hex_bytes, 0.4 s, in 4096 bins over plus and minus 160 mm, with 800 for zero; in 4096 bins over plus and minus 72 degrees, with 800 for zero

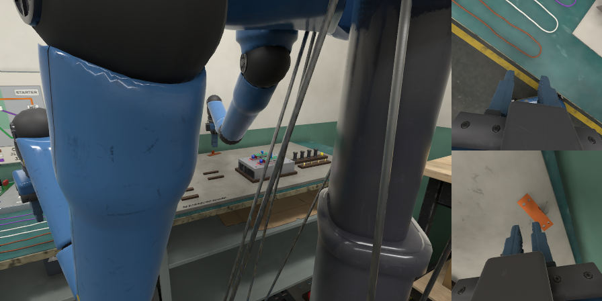R -63 302 1157, -2 99 11, -19 -11 98, 18. L -406 275 452, -32 91 27, 64 0 77, 38. Base. Camera 386, 0 28 96, 100 1 0

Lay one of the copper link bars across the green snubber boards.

86995991489782D539CFB800800800800800800995800800800
